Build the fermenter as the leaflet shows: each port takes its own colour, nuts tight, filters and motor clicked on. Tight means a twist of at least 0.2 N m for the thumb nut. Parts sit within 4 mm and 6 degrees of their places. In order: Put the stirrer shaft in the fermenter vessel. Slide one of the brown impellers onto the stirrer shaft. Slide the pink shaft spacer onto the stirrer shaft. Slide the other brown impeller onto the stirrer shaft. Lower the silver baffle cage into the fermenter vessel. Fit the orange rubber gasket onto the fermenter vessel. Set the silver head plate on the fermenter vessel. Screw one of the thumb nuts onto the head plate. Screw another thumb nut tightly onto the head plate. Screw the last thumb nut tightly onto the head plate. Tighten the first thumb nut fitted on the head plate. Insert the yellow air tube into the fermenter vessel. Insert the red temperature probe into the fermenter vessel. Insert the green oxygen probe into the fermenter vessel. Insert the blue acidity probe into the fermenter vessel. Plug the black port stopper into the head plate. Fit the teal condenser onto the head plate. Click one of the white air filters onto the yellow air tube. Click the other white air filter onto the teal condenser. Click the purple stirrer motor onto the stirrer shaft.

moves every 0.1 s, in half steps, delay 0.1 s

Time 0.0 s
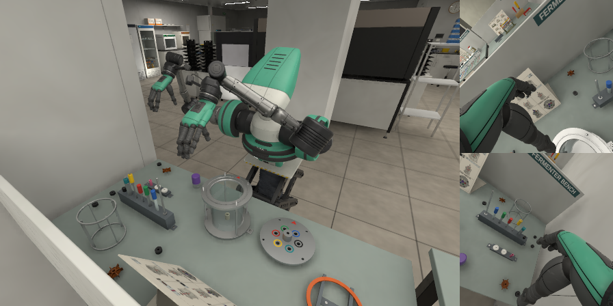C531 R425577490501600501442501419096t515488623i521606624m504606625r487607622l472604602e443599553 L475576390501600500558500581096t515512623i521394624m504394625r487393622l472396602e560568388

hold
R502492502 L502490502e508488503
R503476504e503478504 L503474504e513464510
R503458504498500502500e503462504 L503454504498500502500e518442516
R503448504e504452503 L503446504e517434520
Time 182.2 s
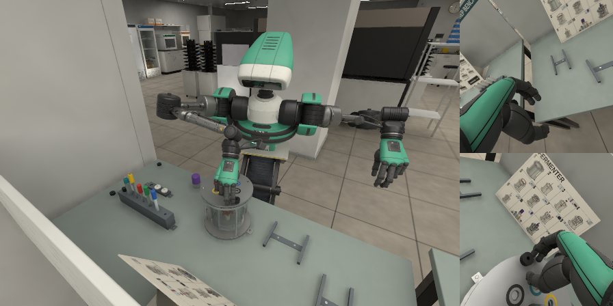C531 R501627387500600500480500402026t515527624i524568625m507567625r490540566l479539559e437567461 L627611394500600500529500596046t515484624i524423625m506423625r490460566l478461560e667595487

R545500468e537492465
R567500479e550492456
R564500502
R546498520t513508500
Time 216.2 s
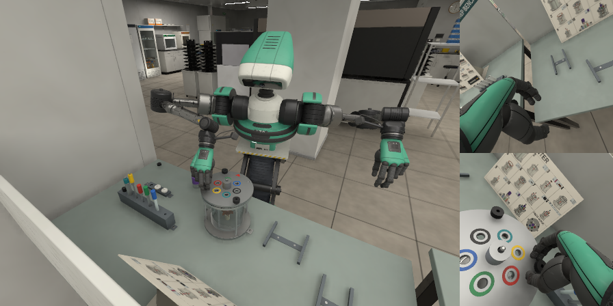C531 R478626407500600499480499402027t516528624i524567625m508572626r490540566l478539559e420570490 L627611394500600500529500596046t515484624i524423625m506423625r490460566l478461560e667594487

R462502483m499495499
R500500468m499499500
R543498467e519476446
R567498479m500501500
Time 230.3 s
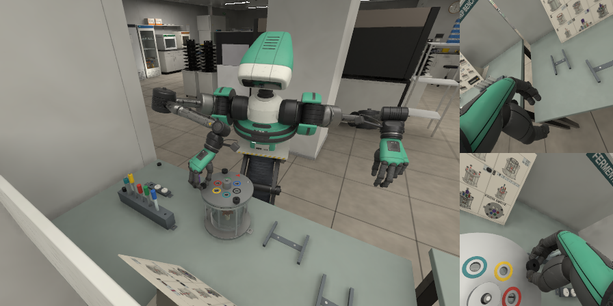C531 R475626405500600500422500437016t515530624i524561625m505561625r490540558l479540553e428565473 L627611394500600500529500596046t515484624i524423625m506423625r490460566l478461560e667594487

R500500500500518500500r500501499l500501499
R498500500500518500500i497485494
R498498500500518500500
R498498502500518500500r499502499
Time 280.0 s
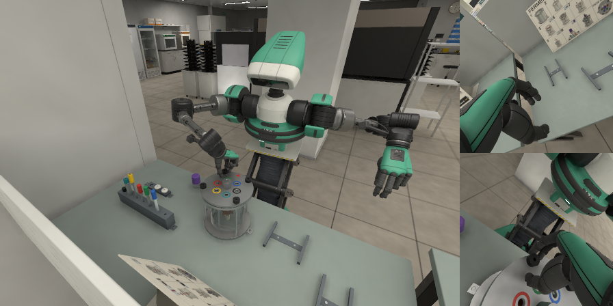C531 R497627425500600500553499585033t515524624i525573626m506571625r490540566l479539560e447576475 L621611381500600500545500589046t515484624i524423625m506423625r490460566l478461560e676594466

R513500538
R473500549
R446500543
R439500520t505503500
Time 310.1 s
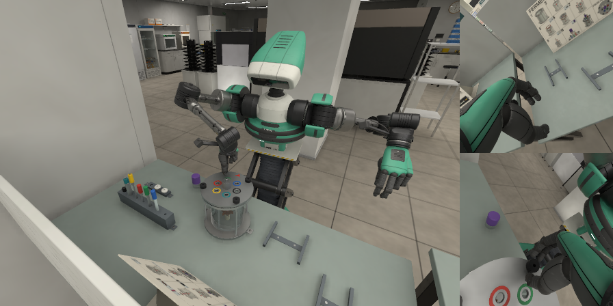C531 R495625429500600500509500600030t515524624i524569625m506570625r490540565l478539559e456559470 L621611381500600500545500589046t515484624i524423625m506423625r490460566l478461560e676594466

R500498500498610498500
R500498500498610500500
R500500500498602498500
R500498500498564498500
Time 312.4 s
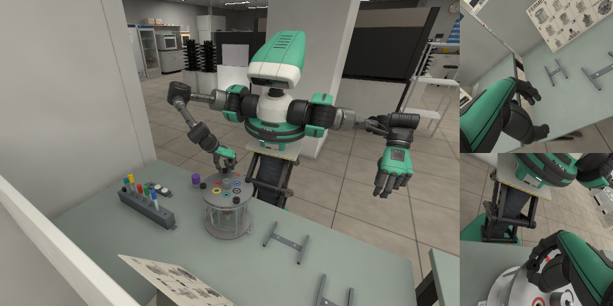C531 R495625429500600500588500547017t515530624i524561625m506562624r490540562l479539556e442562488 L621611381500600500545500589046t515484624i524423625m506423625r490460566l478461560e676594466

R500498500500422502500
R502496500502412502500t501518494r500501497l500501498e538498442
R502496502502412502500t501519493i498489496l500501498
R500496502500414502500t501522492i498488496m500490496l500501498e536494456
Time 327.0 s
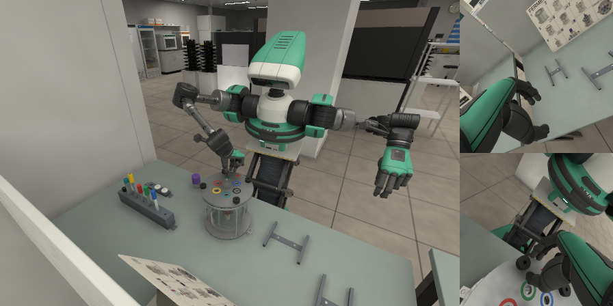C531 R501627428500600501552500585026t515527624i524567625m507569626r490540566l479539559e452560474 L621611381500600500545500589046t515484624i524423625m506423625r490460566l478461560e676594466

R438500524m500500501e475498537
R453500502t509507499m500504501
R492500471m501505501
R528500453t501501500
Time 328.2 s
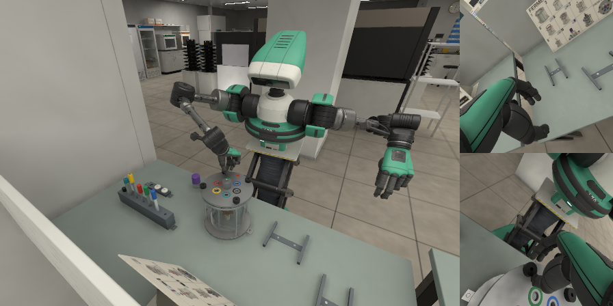C531 R496627431500600499552501585024t501527623i523563625m506568624r490540563l478539557e448560479 L621611381500600500545500589046t515484624i524423625m506423625r490460566l478461560e677594467

R487500478t514503500r500500502l500500502
R526498457t505495501i500504501
R556500459t502497501r500500502l500500501e539494453
R564500472
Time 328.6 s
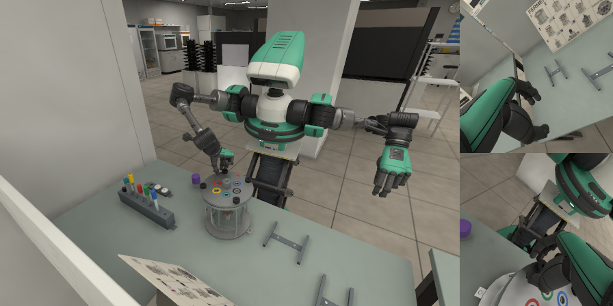C531 R492627428500600501552499585026t517528624i524567625m507572626r490540565l479540558e449561477 L620610381500600500545500589046t515484624i524423625m506423625r490460566l478461560e676594466

R545500498t498499500m498489497
R511502524m498486497l501500501
R470502540t499500500m499487497
R444500543m499491497e463496554
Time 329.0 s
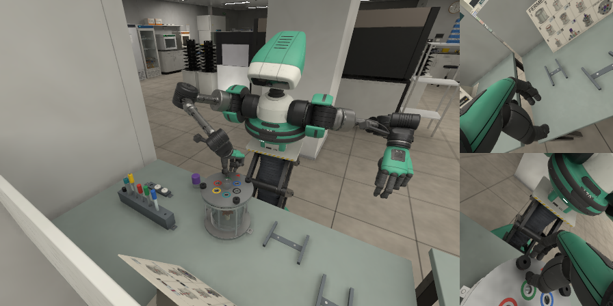C531 R501627428500600501552500585027t515527624i524567626m506570626r490540566l478539559e452560474 L621611381500600500545500589046t515484624i524423625m506423625r490460566l478461560e676594466

R438500524m500499500
R450500499t512505501m500504501
R488500472t509506500m501505502
R524500459t505502500
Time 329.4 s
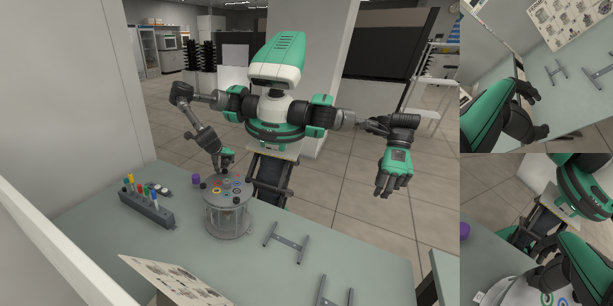C531 R490627432500600500552500585024t513526624i524567626m506563624r490540566l479539560e446561481 L621611381500600500545500589046t515484624i524423625m506423625r490460566l478461560e676594466

R535500478
R530500502e507492495
R515500510t498499500m498492498
Rt497499500m498493498
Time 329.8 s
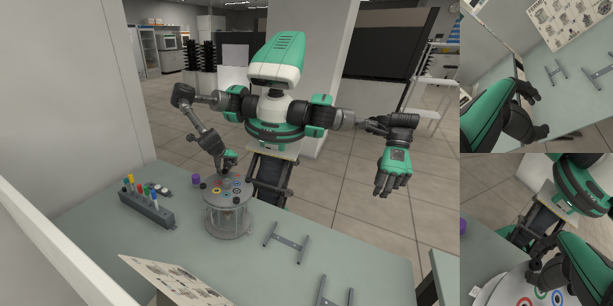C531 R495627428500600501552500585026t518528624i524567626m507571627r490540566l479539560e449561477 L621611381500600500545500589046t515484624i524423625m506423625r490460566l478461560e676594466

Rm499494498
Rt497500500
Ri500496500m500496498
R503500496i500494500m500497499
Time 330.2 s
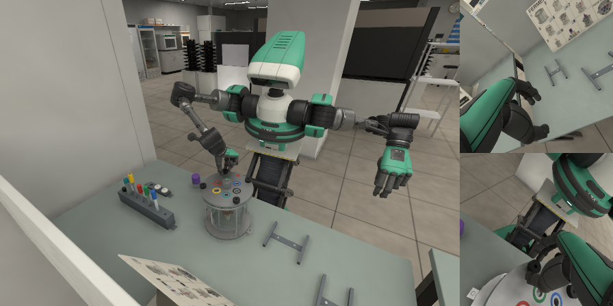C531 R495627429500600500552500585026t516527625i524567626m506569626r490540566l479539560e449560477 L621611381500600500545500589046t515484624i524423625m506423625r490460566l478461560e676594466

Rt499500500i500494500m500498499
Ri500494500
R502500498t500501500i500498500
Rt501513496i499493497m499492497r500500498l500500499
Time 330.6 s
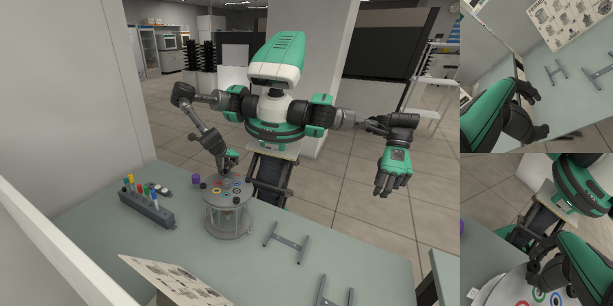C531 R495627429500600500552500585024t515527625i524561626m507569626r490540566l479539560e449560477 L621611381500600500545500589046t515484624i524423625m506423625r490460566l478461560e676594466

R502500498500502500500t502526492i498488495m499486495r500500497l500500497
R500500498500508500500t503534486i497484493m499482492
R500498498500514500500t503532487m499481492r500500497l501500497
R502498498498518500500t504532487i497485494m499480492r500500497
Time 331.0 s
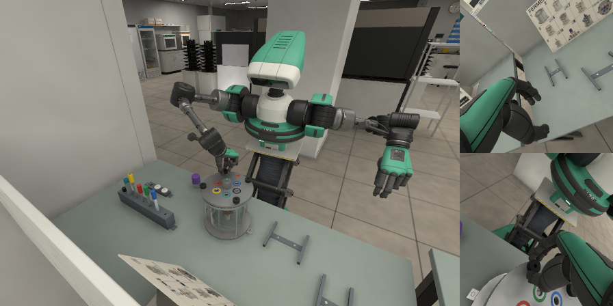C531 R495627429500600501555499583020t514530624i524559625m507569626r490540564l479540557e449560477 L621611381500600500545500589046t515484624i524423625m506423625r490460566l478461560e676594466

R504498499498520500500m498479491l501500498
R503500496498520500500r500500497l500500498
R504500497500520500500
R505500495498520500500t509532487i497487495r500501497l500500498e494496511
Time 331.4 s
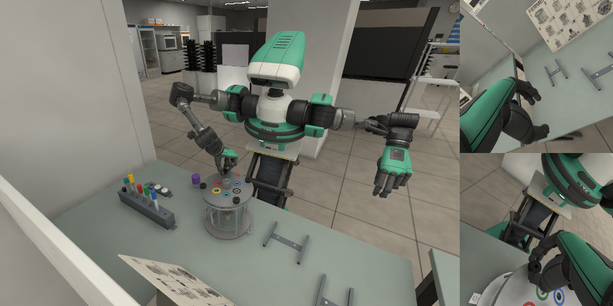C531 R495627429500600501565499576020t511529624i524557624m508570626r490540560l479540554e447561480 L620611381500600500545500589046t515484624i524423625m506423625r490460566l478461560e676594466

R505500495498520500500
Rt511533486i498489495m497477490r500501498l500501498
R507500493
Rt514533486i498489496m497477491r500501498
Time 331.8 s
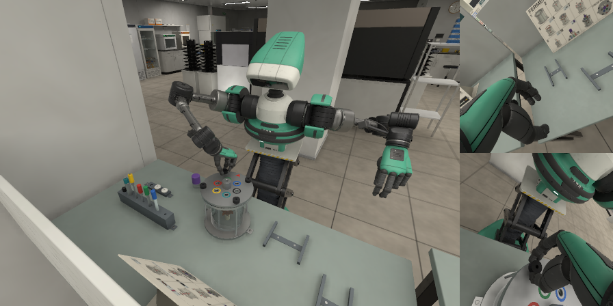C531 R495627430500600501571499570019t509529624i524556624m508571626r490541557l479540552e446561481 L620610381500600500545500589046t515484624i524423625m506423625r490460566l478461560e676595466

hold
R507500493498506500500t515533486i497491497r499501499l500501499
R507500493498512500500i497490496m497476490r499501499
R507500493496520499500
R509500493496524499500e486512514
R509500491498524500500t517533485m497477490r500501500e486516514
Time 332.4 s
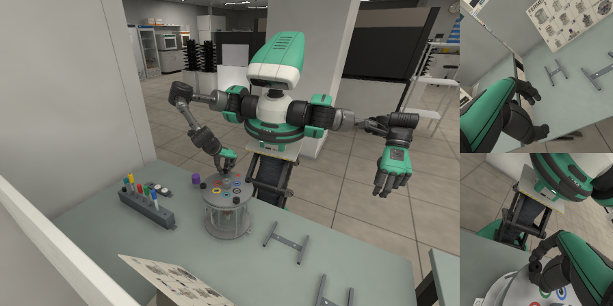C531 R495627430500600501575499567019t509530624i523556625m509571627r490542556l478542551e445561482 L620611381500600500545500589046t515484624i524423625m506423625r490460566l478461560e676594466

R509500491496524499500
R509500491496524499500
R507500491498524502500t520534485m494474488
R507500491498522502500i498491496m494475489
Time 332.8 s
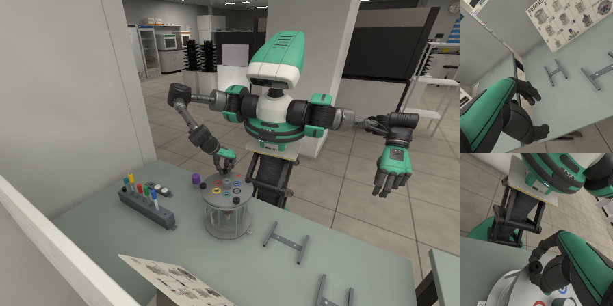C531 R495627430500600502583499556019t508529624i523556625m511572627r490543556l478542551e443563485 L620611381500600500545500589046t515484624i524423625m506423625r490460566l478461560e676594466

R509500489496516499500t503530487i498489495m495478491
Rt493513494
R503498478494508499500m497483492
R501498478
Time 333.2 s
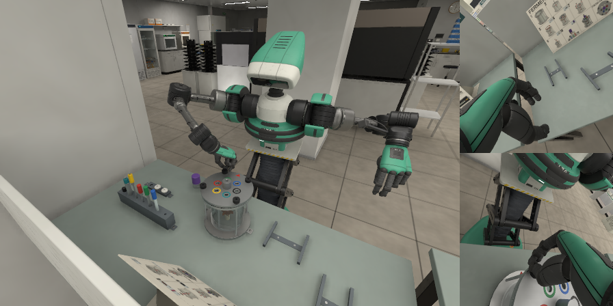C531 R496627432500600503587499550000t524549618i522556624m509567626r490543556l478542551e442563487 L621610382500600500545500589046t515484624i524423625m506423625r490460566l478461560e676594466

hold
hold
hold
R501486478
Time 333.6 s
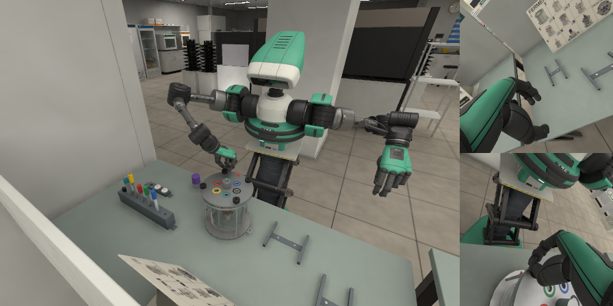C531 R495627432500600502587499549000t524549618i522556624m509567626r490543556l478542551e442563488 L621610382500600500545500589046t515484624i524423625m506423625r490460566l478461560e676594466

R501476478
R503470480t495512494i499485494m497483493
R500476488t494512494i498483494
R498484500t496513494m500494499
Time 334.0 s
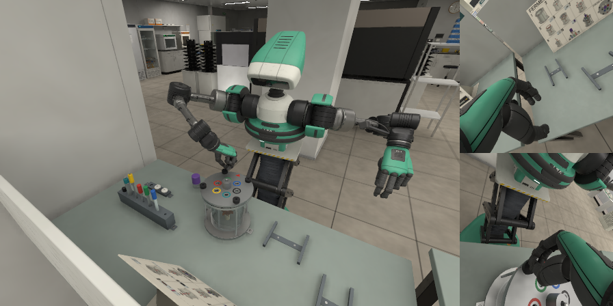C531 R496622428500600500588500548000t523550618i523557625m505551619r490543556l478542551e442562488 L621611381500600500545500589046t515484624i524423625m506423625r490460566l478461560e676594466

Rt497514493i497482493
Rt493490506i502496500m501507507r500497510l501497509
Rt493491506i502495500m501506506
Rt493493505i500494500m501503505
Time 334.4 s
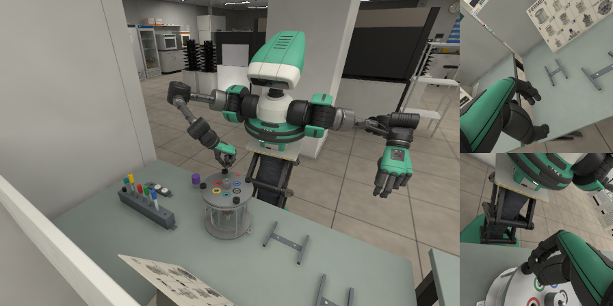C531 R496621429500600500588500547000t520545621i524556626m506551623r490541561l479539555e442562488 L621611381500600500545500589046t515484624i524423625m506423625r490460566l478461560e676594466

Rt498500501m500497501
R500500500t499500501i500499500m500499501
Rt500493501i501508501m500507501
Rt500485500i500511499m500516500
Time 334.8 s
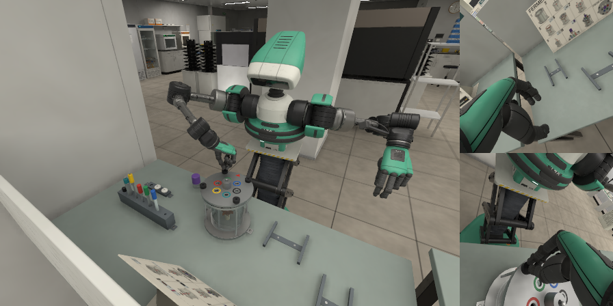C531 R496621429500600500588500547000t515540625i524551626m506552626r490540566l479539560e442562488 L621611381500600500545500589046t515484624i524423625m506423625r490460566l478461560e676594466

Rt500484499i500518500m500516499
Rm500511499
Ri500510499
Rm500502500
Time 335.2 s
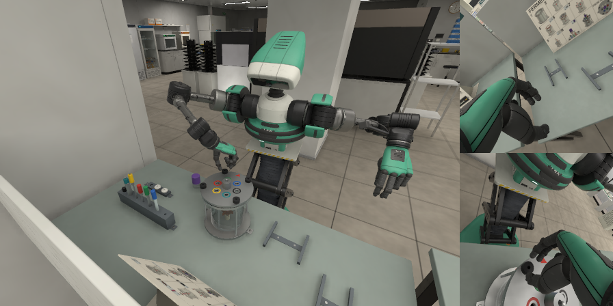C531 R496621429500600500588500547029t515525624i524568626m506569625r490540566l479539560e442562488 L621611381500600500545500589046t515484624i524423625m506423625r490460566l478461560e676594466

hold
hold
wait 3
R500510500e503498496
R500522500e503500494
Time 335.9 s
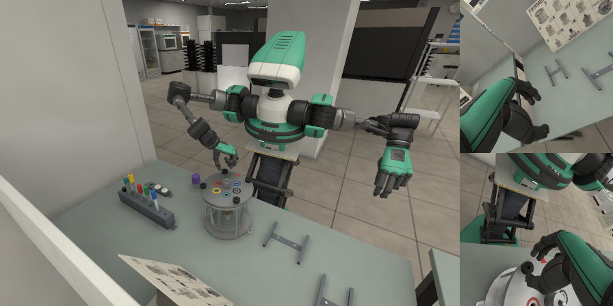C531 R496621429500600500588500547032t515523624i524570625m506570625r490540566l479539560e442562488 L621611381500600500545500589046t515484624i524423625m506423625r490460566l478461560e676594466

R500526500
R500522500
R500514502
hold
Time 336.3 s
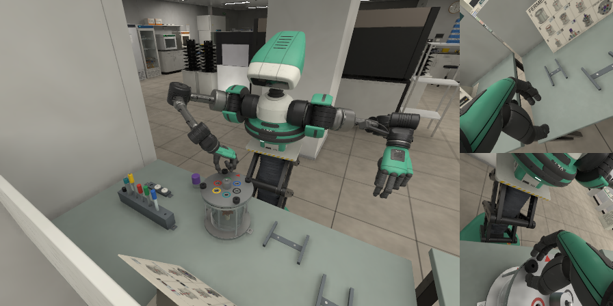C531 R496626429500600500588500547032t515523624i524570625m506570625r490540566l479539560e442563487 L621611381500600500545500589046t515484624i524423625m506423625r490460566l478461560e676594466

R500500500
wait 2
Rt500501500
Rt500505499i500498500m500498499r500500499l500501499
Rt500500501i500501500m499500500r500500501
Rt500503500i500499500m500498500r500500499
R500500500500494500500t500498500m500500501r500500501l500500501
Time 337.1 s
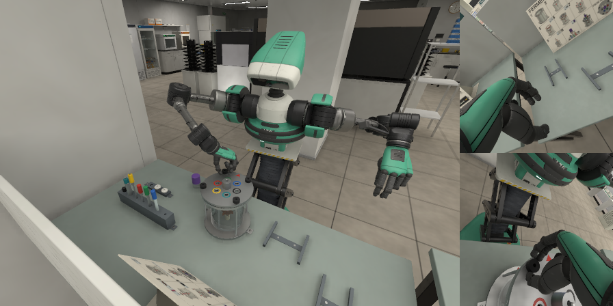C531 R496627429500600500588500547029t515526624i524570625m506569625r490540566l479539559e442563487 L621611381500600500545500589046t515484624i524423625m506423625r490460566l478461560e676594466

R500500500500474500500
R500500500502462500500t500498500
R500500500502474500500
hold
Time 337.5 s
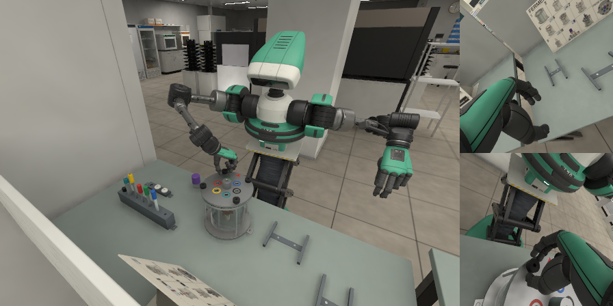C531 R496627429501600500580499560030t515524624i524569625m506569626r490540566l478539560e444564484 L621611381500600500545500589046t515484624i524423625m506423625r490460566l478461560e676594466

hold
hold
hold
hold
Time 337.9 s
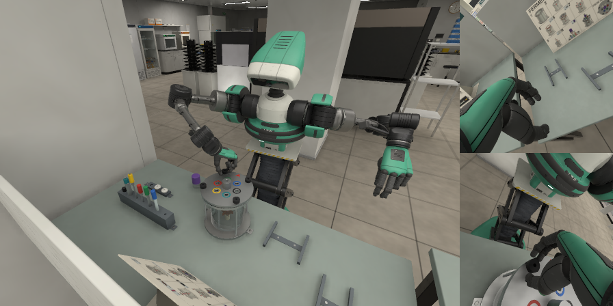C531 R496627429501600501577499563030t515524624i524569625m506569625r490540566l478539560e444564483 L621611381500600500545500589046t515484624i524423625m506423625r490460566l478461560e676594466

Rm500501499
hold
Rm500501500
hold
Rt500501500
Rt500504500i500497500m500497500
Rt500505500i500496500m500495500
R500500502i500496500m500495500
Rt500504500i500496500m500495500
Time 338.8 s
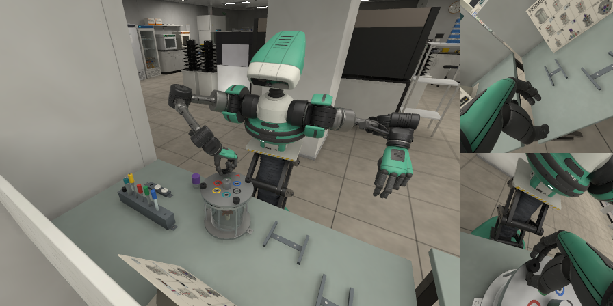C531 R496627429500600500578499563026t515526624i524567625m506568625r490540566l478539560e444564483 L621611381500600500545500589046t515484624i524423625m506423625r490460566l478461560e676594466

Rt500499500i500496500m500495500
Ri500496500m500495500
Ri500496500m500495500
Ri500498500m500499500
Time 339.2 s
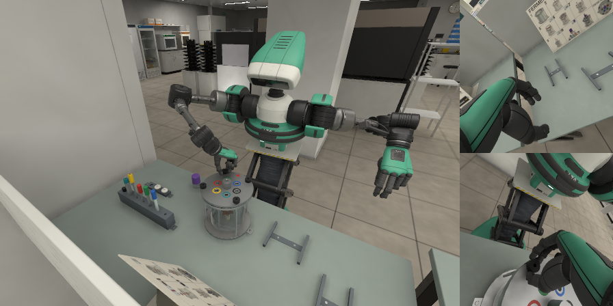C531 R496627429500600500578499563021t514526624i524562625m506562625r490540566l478539560e444564483 L621611381500600500545500589046t515484624i524423625m506423625r490460566l478461560e676594466

R500502500500502500500t501511498i499497499m500496498r500500499l501500499
R498502500500508500500t503524493i498491497m499491496r500500497l501500497e499494506
R498500500500514500500t504535486i497486494m499486492
R500500500500518500500i498485494m499485492r500500497l501500497
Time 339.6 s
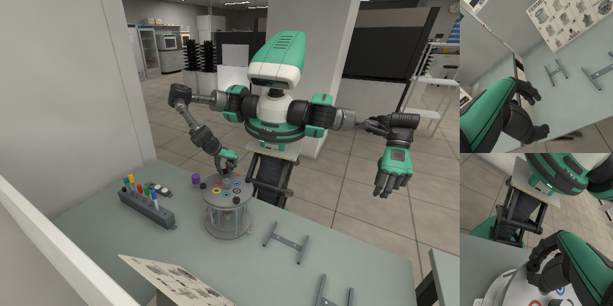C531 R496627429500600500580500560017t513529624i524561625m506560625r490540565l479539558e444563484 L621611381500600500545500589046t515484624i524423625m506423625r490460566l478461560e676594466

R502500500500518500500t506533487i497483494m500483492r500500497l501500498
R502500500498518500500i497484494r500500497l500500498
R500500500498518500500t508532486r500500497l500500498
R500500500500518500500
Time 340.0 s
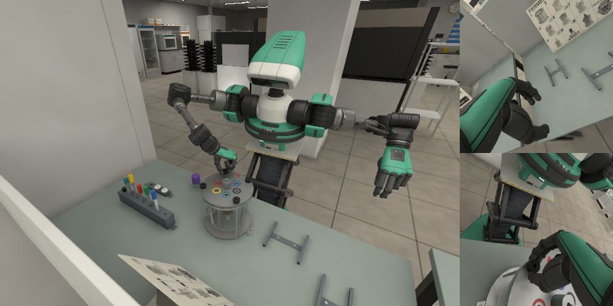C531 R496627429500600500587500549016t511529624i524559625m509560625r490540561l479539555e442563486 L621611381500600500545500589046t515484624i524423625m506423625r490460566l478461560e676594466

R500500500500516500500t510533486r500501497l500501498
R500500500500510500500
hold
Rt512534486m496482491r500501498l500501498
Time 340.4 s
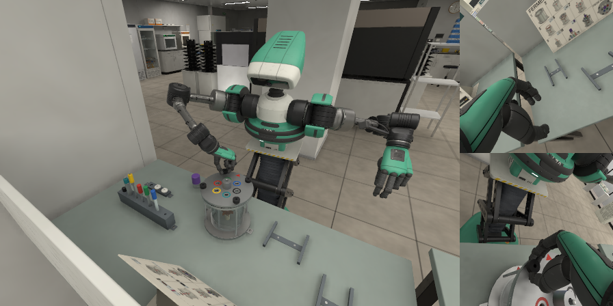C531 R496627429500600500591500542016t510529624i524559625m509560625r490540558l479540553e441563489 L621611381500600500545500589046t515484624i524423625m506423625r490460566l478461560e676594466

hold
R500500500500504500500
R500500500500510500500t513534486r500501499l500501499
R500500500500516500500e496494514
R498500500500518500500t514534485r499502499
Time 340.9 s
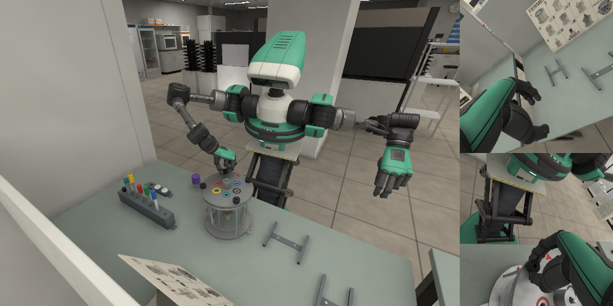C531 R496627429500600500593500538016t510529624i524559625m509560625r490542556l478542551e441564489 L621611381500600500545500589046t515484624i524423625m506423625r490460566l478461560e676594466

R500500500500520500500
R500500498500520500500t516534485i497486494m495480490
R500500498500520500500
R500500498498520500500
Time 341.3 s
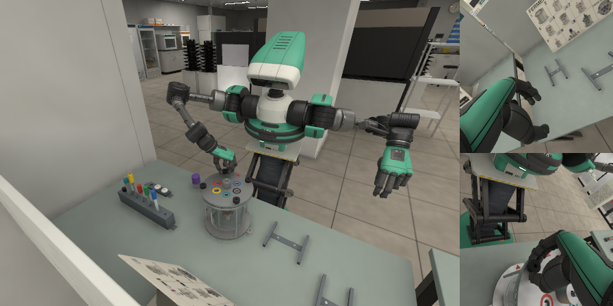C531 R495627429500600500597499525014t512530624i524559625m503558624r490543556l478542551e440563493 L621611381500600500545500589046t515484624i524423625m506423625r490460566l478461560e676594466

R502500498498516500500t510533486i497485494m504491496
R502500498500510500500
hold
Rt508532486i496484493m502487493
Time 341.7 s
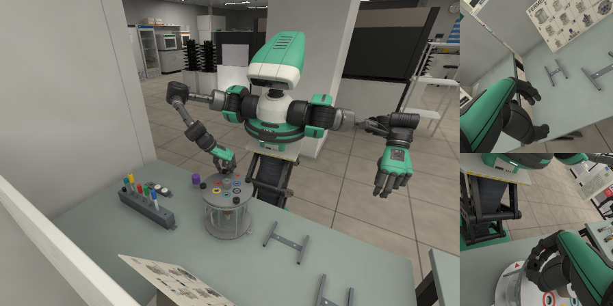C531 R495627429501600500599499516013t517531624i525560625m504558625r490543556l478542551e439563495 L621611381500600500545500589046t515484624i524423625m506423625r490460566l478461560e676594466

hold
Rt505521493i497489496m501490496
Rt501505499i499497499m500498499
Rt500499500i500501500m499501500
Ri500502500m499502500
Rt501499499i500502500m500502500
Rt501499499i500503500m500503500
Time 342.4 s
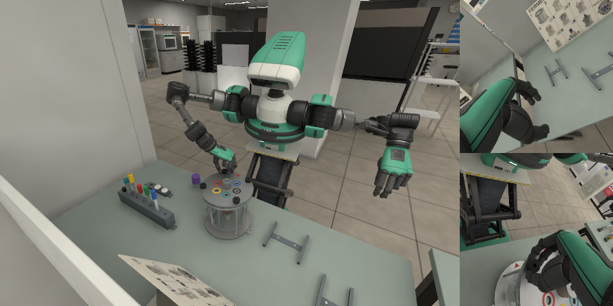C531 R496627429500600500599499516018t516528624i526561625m504560625r490543556l478542551e439563495 L621611381500600500545500589046t515484624i524423625m506423625r490460566l478461560e676594466

Rt500495500i500507500m500508500r500499502l500499501
Rt499495500i499509500m501508500r501496503l501497503
Rt499497500i499509500m502506500r500499505l500499504
Rt499499500i498506500r500499504l501498504
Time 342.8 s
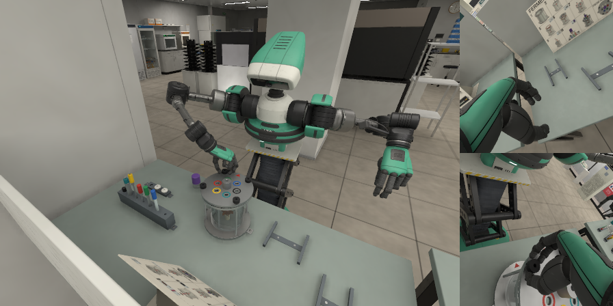C531 R496627429500600500599499516028t516524624i525567625m504567625r490541557l478541552e439563495 L621611381500600500545500589046t515484624i524423625m506423625r490460566l478461560e676594466

Rt499500501i498505501r500500507l501499506
Rt499504500i499499500m501499500
R500500500500492500500t500509499i500495500m501496499r500500501l500500501e505492493
R500500500500466502500t501515497i500491499m500494499r500500497l501500497
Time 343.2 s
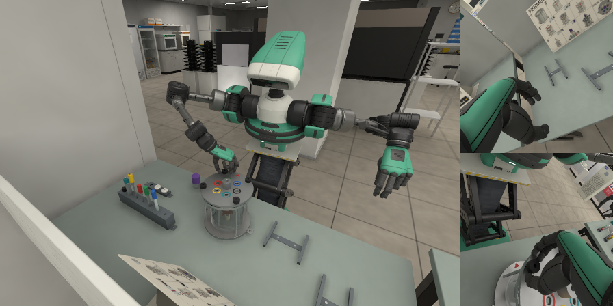C531 R496627429500600500599500516033t516524624i523573625m506569625r490540565l479539558e439563495 L621611381500600500545500589046t515484624i524423625m506423625r490460566l478461560e676594466

R500500500500440502500t501511498
R502500500500430500500t499495501i501501500m500504501r500500502l500500502e526502443
R504500501500438500500t498492501i501504501r500500502l500500502
R504500501500462500500t497492501m501505501r500500502
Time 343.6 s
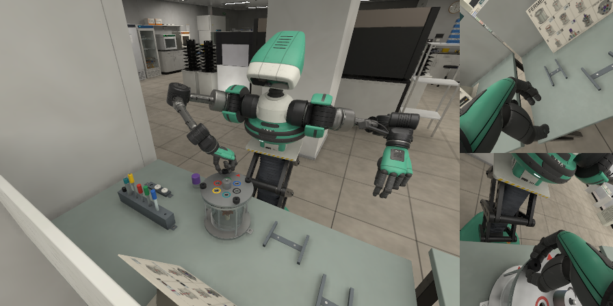C531 R495627429500600500587500550021t517530624i523566625m506565624r490540563l479539556e442563487 L620611381500600500545500589046t515484624i524423625m506423625r490460566l478461560e676594466

Rt498494500r500500502l500500501
Rt498496500
Rl500500501
Rt500504500i500496500m500496500
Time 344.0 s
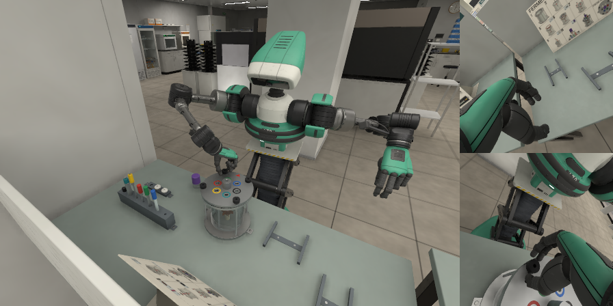C531 R496627429500600500577500563033t515522624i524569626m507570625r490540566l479539559e444563483 L621611381500600500545500589046t515484624i524423625m506423625r490460566l478461560e676594466

Rt501505500i500494500m500495500
R498500498t501506500
Rt501505500i500494500m500495500
Rt500505500i500494500m500495500
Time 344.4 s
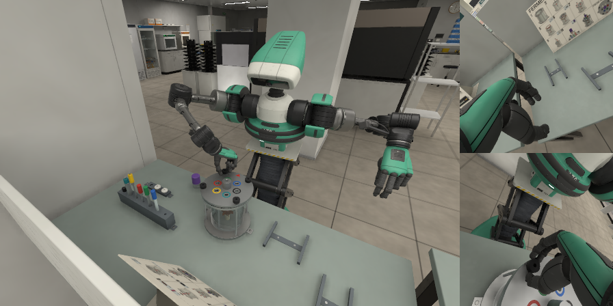C531 R496627429500600500577500563025t515525624i524564626m507565625r490540566l479539559e444563483 L621611381500600500545500589046t515484624i524423625m506423625r490460566l478461560e676594466

Rt500505500i500499500m500495500
Rt500505500m499500500
Rt501509498i498493498m499496498r500500499
R500502500500502500500t502521492i497486495m499490495r500500497l501501498
R500502502500508500500t504532486i497480492m499484492
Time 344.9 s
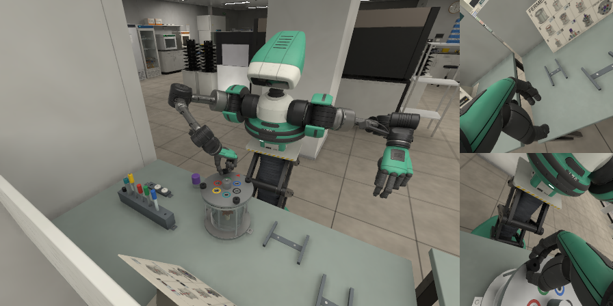C531 R495627429500600500577500563019t515529625i524563626m506562625r490540566l479539559e444563483 L621611381500600500545500589046t515484624i524423625m506423625r490460566l478461560e676594466

R500500500500516500500t504532486i497480492r500500497l501500497
R500500500500518500500t504527490i497483494m500488495r500500497l500500498
R500500500500518498500t504522492i497486495m500490496r500500497l500500498
R500500500500518498500t506525491i497485495m500489495r500500497l500500498
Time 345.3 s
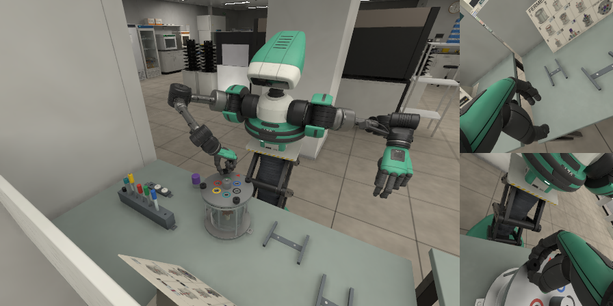C531 R495627429500600500583500556015t513530624i525561625m505560624r490540562l479539556e443563485 L621611381500600500545500589046t515484624i524423625m506423625r490460566l478461560e676594466

R500500500500518500500t507528489i497483494m500487494r500500497l500501498
R500500498500518500500t508532487i496482493m500485493l500501498e496492514
R500500498500516500500r500501497l500501498
R500500500500510500500t510532487l500501498
